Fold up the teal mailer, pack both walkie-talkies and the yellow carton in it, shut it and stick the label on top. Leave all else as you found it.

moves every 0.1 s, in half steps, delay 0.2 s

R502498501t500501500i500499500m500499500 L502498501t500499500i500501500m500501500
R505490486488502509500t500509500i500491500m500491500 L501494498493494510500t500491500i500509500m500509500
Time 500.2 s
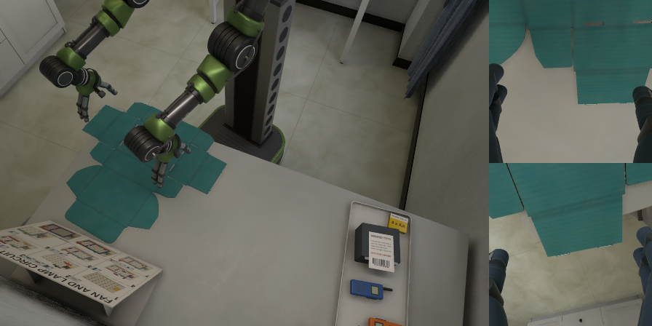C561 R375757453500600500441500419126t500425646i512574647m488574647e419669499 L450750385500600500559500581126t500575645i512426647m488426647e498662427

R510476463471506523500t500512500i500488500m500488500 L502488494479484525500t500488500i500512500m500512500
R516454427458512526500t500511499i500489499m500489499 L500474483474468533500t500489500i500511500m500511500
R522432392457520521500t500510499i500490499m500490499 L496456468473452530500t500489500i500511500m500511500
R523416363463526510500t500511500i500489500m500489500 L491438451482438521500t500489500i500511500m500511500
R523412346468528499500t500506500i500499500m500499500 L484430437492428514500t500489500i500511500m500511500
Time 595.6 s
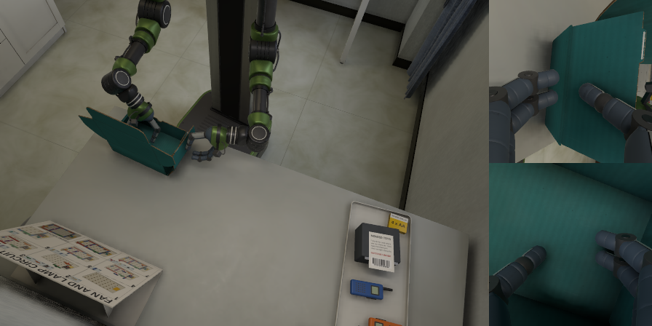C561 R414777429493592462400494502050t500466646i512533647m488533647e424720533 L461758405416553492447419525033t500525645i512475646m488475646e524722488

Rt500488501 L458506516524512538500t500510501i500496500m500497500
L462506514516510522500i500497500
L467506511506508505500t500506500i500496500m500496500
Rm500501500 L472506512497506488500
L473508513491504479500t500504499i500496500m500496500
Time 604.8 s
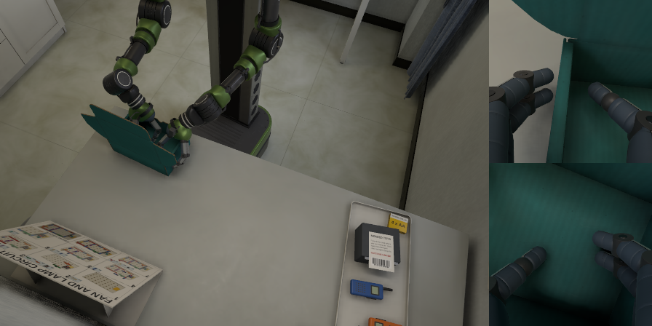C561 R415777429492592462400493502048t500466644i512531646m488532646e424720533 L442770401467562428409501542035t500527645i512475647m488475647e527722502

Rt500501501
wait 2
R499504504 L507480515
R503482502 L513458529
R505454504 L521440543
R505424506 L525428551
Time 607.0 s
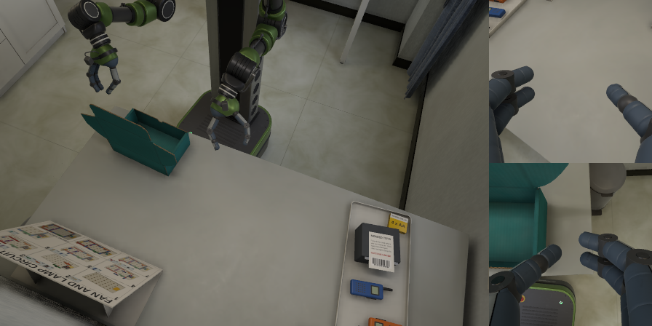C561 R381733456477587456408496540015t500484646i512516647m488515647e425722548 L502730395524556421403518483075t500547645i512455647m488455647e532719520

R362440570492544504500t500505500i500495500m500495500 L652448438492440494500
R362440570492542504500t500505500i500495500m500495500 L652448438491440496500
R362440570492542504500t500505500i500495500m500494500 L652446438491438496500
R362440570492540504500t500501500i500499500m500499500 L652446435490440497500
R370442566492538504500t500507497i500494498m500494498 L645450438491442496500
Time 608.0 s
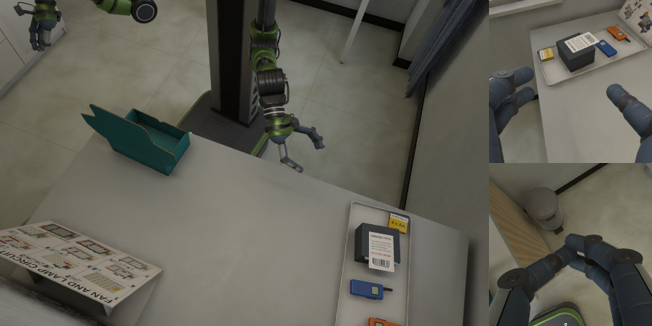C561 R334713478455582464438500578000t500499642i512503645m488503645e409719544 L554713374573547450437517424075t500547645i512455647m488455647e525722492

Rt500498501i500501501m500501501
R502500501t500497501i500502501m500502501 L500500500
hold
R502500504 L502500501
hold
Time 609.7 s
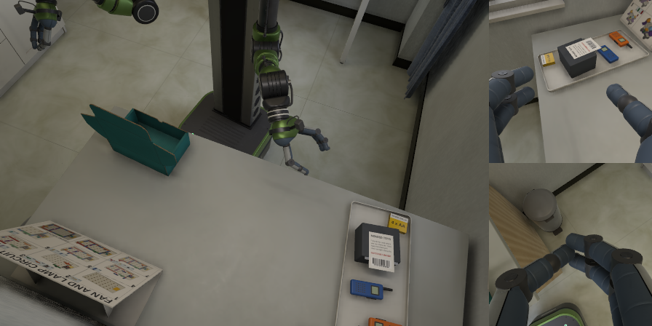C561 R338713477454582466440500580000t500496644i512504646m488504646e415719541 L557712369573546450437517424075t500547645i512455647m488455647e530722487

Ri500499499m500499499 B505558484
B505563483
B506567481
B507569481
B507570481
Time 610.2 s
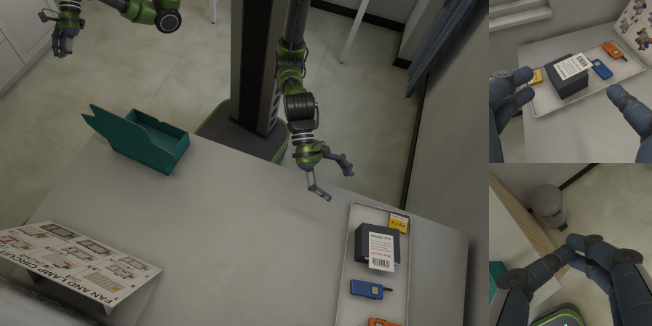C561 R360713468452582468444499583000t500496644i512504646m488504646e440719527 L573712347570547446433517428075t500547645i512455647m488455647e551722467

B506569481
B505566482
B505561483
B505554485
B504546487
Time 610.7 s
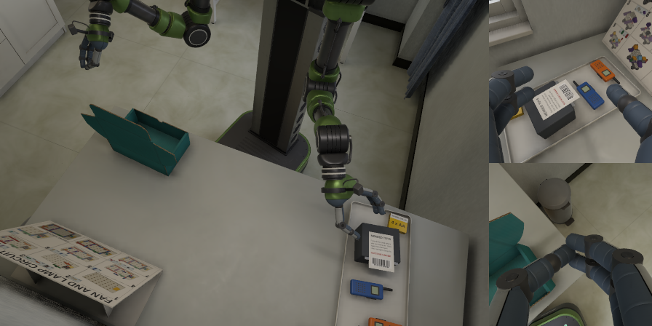C561 R384712455450582472450499587000t500496644i512504646m488504646e467719509 L588713320566547441428517433075t500547645i512455647m488455647e574722442

B503537490
B502527492
B501517495
hold
hold
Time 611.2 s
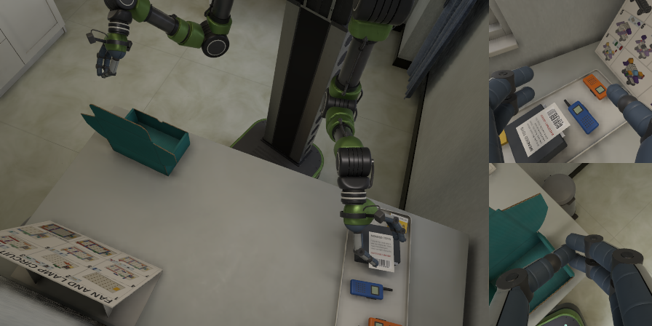C561 R395712448449582474453499588000t500496644i512504646m488504646e480719500 L595713307564547439426517435075t500547645i512455647m488455647e585722429

hold
hold
hold
hold
hold
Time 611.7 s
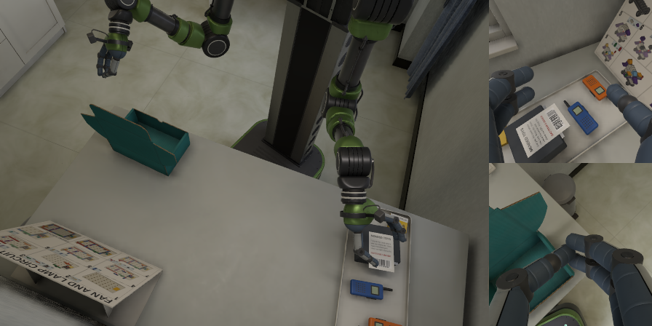C561 R395713449449582474453499588000t500496644i512504646m488504646e480719500 L594712307564547439426517435075t500547645i512455647m488455647e585722429

hold
hold
hold
R502504501e500506500 L502504501e500506500
R502518501e498520499 L502520501e500520500
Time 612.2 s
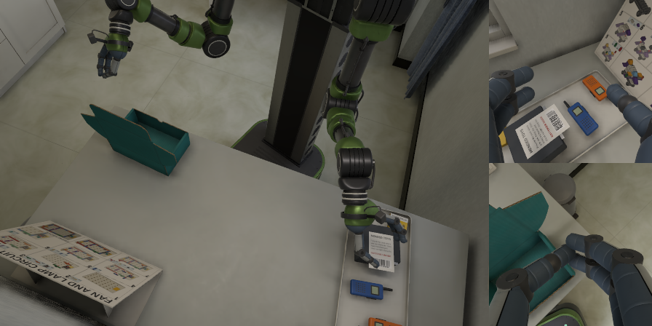C561 R395713449449582474453499588000t500496644i512504646m488504646e481719500 L594712307564547439426517435075t500547645i512455647m488455647e585722429

R502538501e500538500 L502538501e500538500
R502556501e503552500 L502556501e500552503
R502568501e506560502 L502566501e500558503
R502568501e506560502 L502568501e500560503
R502564501e503560500 L502562501e500560503
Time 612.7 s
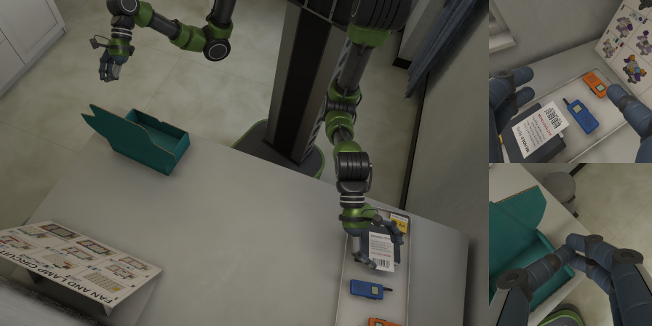C561 R395720449449582474453499588000t500496644i512504646m488504646e481726500 L594720307564547439426517435075t500547645i512455647m488455647e585728429

R502560501e500558500 L502560501e500558500
R502552501e496558499 L502552501e500558497
R502538501e490550497 L502538501e499552492
hold
hold
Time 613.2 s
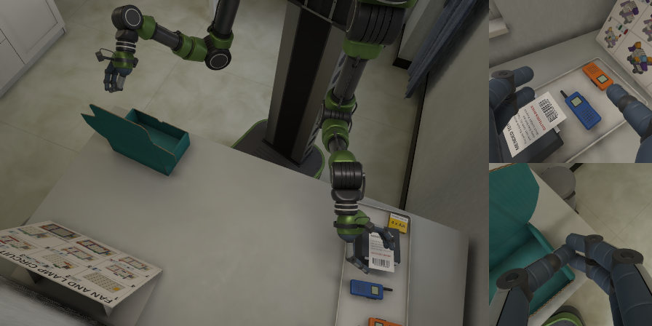C561 R395731449449582474453499588000t500496644i512504646m488504646e481737500 L594731307564547439426517435075t500547645i512455647m488455647e585740429

hold
hold
hold
R493498522 L520502465499488522500
R486498542 L540504425501476543500
R479498559 L556510393505466561500
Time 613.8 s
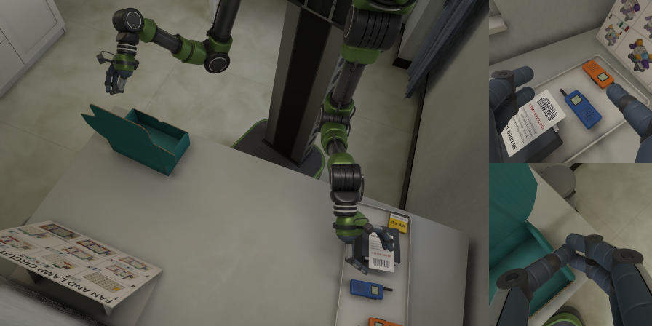C561 R395732449449582474453499588000t500496644i512504646m488504646e480739500 L595732306563548439426516435075t500547645i512455647m488455647e585742428

R476500564 L564520378510464567500
R476500567 L566528380516464569500
R475500568 L566532382522464568500t500496500i500504500m500504500
R476498569 L563538390528466567500t500495500i500505500m500505500
R476498567 L560544398532466568500t500495500i500505500m500505500
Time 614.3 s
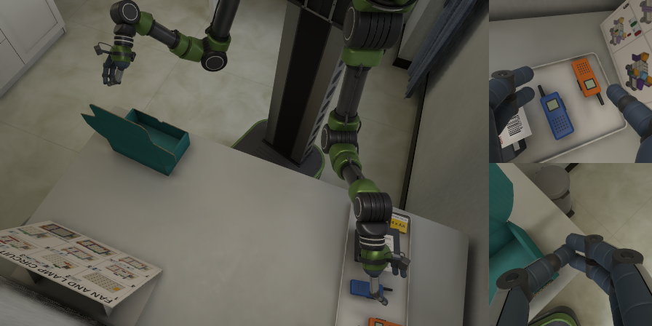C561 R390732461449582473453499588000t500496644i512504646m488504646e478739502 L606737285550576458441493419073t500546645i512456647m488456647e587735400

R483498550 L552554412536468566500i500502500m500502500
L544562426540466564500t500490499i500507499m500507499
L537572440539466561500t500497500i500502500m500502500
L531574451537464557500t500501500
L522556469526472542500i500498500m500498500
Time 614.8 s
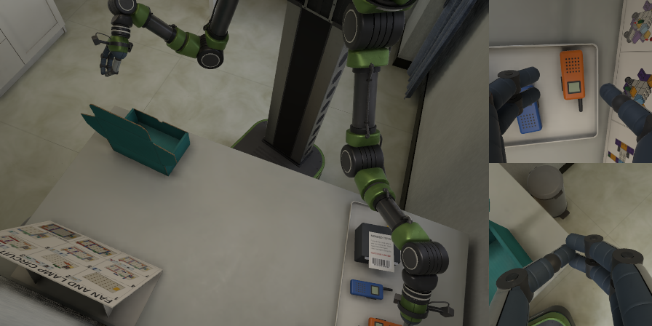C561 R387732469449582473453499588000t500496644i512504646m488504646e476738505 L614749268518598487465494407057t500536645i512463646m488463646e597719373

L511532485514484525500
Li500499500m500499500
L500502503
hold
L500500503500500500500
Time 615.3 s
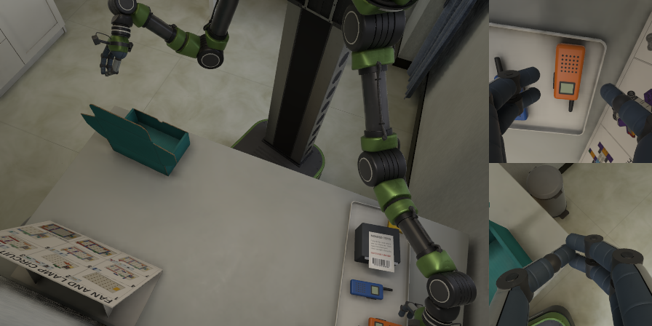C561 R387732469449582474453499588000t500496644i512504646m488504646e476738505 L617756264500600500477500403062t500540645i512461646m488461646e602710365

hold
hold
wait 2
R498500503 L499496504
L499494504
hold
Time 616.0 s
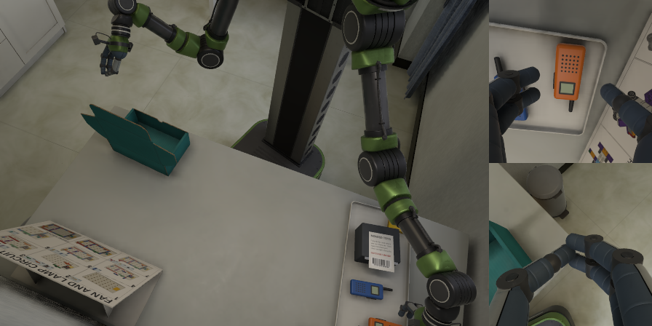C561 R387732469449582474453499588000t500496644i512504646m488504646e476738505 L617757264500600500477500403062t500540645i512461646m488461646e602709365

R499500504
hold
hold
L501520506
L502542507
L501562508
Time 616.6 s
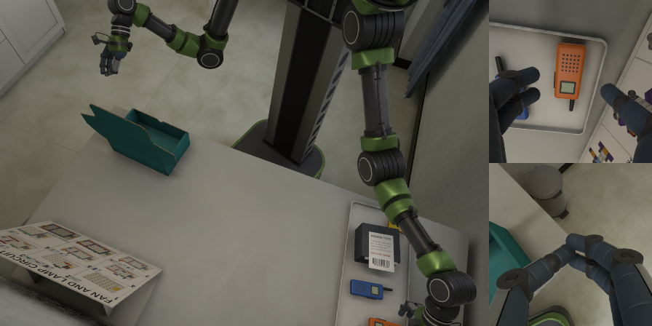C561 R387732469449582474453499588000t500496644i512504646m488504646e476738505 L617757264500600500477500403062t500540645i512461646m488461646e602710365

L501568508500502500500
L501568506
L501568506
L500566503
L500558503
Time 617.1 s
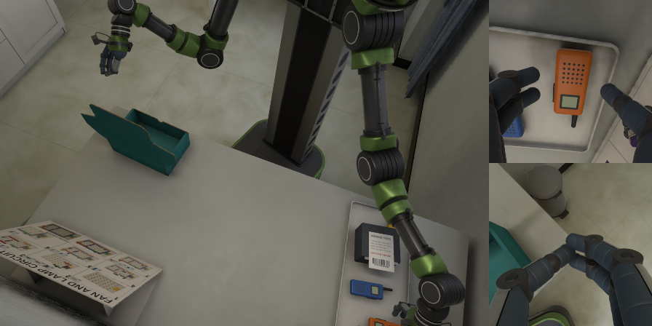C561 R387732469449582474453499588000t500496644i512504646m488504646e476738505 L617769265500600500476500403062t500540645i512461646m488461646e602711366

L500540503
hold
L500508503
hold
hold
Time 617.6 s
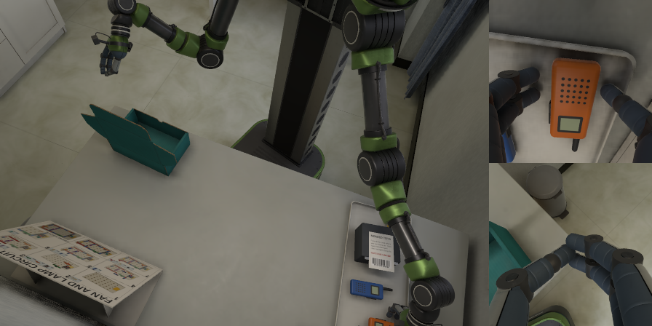C561 R387732469449582474453499588000t500496644i512504646m488504646e476738505 L617777265500600500476500403062t500540645i512461646m488461646e602710366

Lt500496500i500504500m500504500
Lt500495500i500505500m500505500
Lt500495500i500505500m500505500
Lt500495500i500505500m500505500
Lt500495500i500505500m500505500
Lt500495500i500505500m500505500
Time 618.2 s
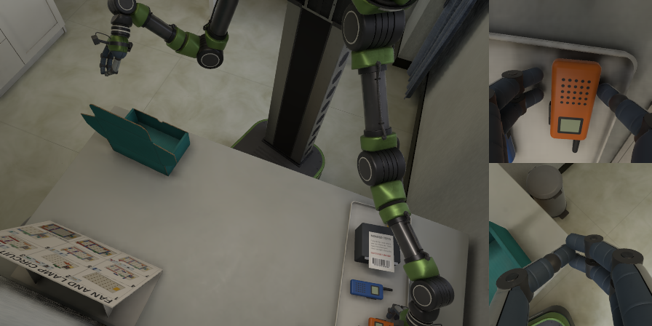C561 R387732469449582474453499588000t500496644i512504646m488504646e476738505 L617777265500600500476500403052t500535645i512466646m488466646e602710366

Lt500495500i500505500m500505500
Lt500495500i500505500m500505500
Lt500499500i500501500m500501500
Lt500496499i500503499m500503499
Lt500491498i500506499m500506499
Lt500488497i500508498m500508498
Lt500489497i500508498
Lt500489497i500509498m500509498
hold
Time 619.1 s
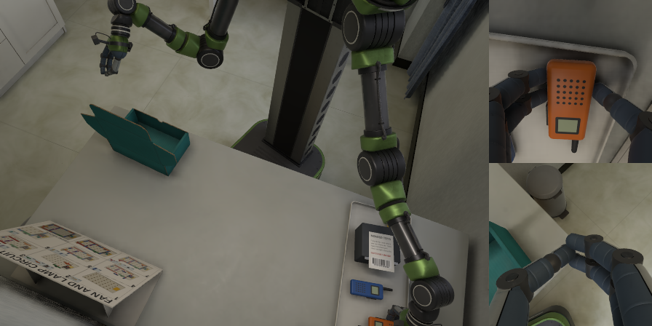C561 R387732469449582474453499588000t500496644i512504646m488504646e476738505 L617777265500600500476500403041t500529645i512470646m488471646e602710366

hold
L499478502
L499454502
L499416502
L500386503500502497500
L498378503498518486500
L496386505497536470500
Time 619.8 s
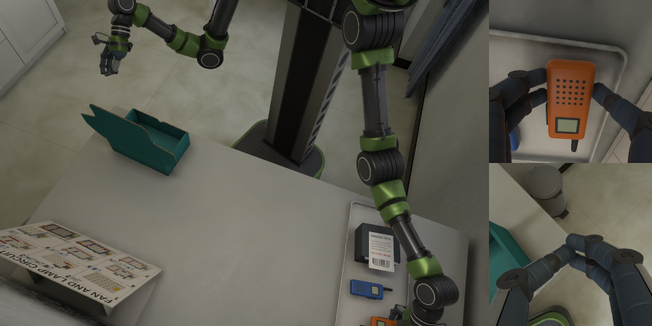C561 R387732469449582474453499588000t500496644i512504646m488504646e476738505 L617768265500600500476500403041t500529645i512470646m488471646e602711367

L489400512496552458500
L479412522498560452500
L466432540501564451500
L451452556504564451500
L441474571508564452500
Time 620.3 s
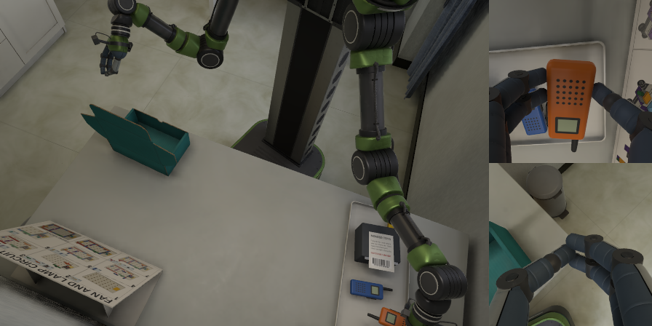C561 R387732469449582474453499588000t500496644i512504646m488504646e476738505 L615749267524597494448508415041t500529645i512470646m488471646e597714369

R500498503 L434488576511564451500
L434496580514564451500
L434500580517564450500
L433500582515562449500
L433500582515562449500
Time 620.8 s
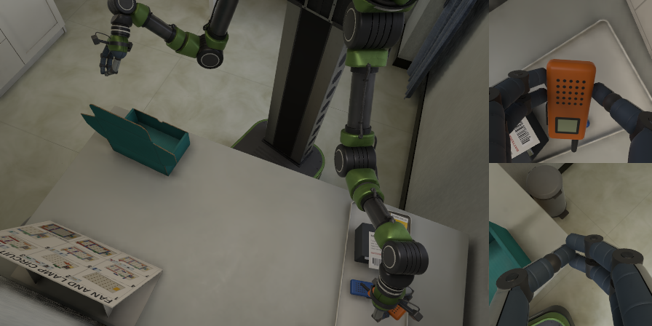C561 R387732469449582474453499588000t500496644i512504646m488504646e476738505 L604746281550585484424534444041t500529645i512470646m488471646e588725380

L433500585515560449500
L434500583515560449500
L433502585515562449500
L433502585517562450500
L435502586518562451500
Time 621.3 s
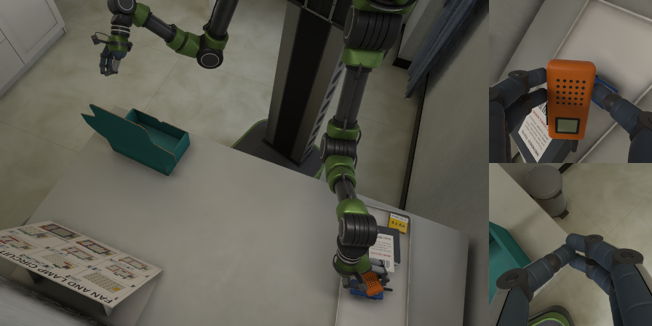C561 R387732469449582474453499588000t500496644i512504646m488504646e476738505 L591746296566567466425564481041t500529645i512470646m488471646e580733395

L435502586518562451500
L435502586520564453500
L436502587520564455500
L436500587519566457500
L436500587515568459500
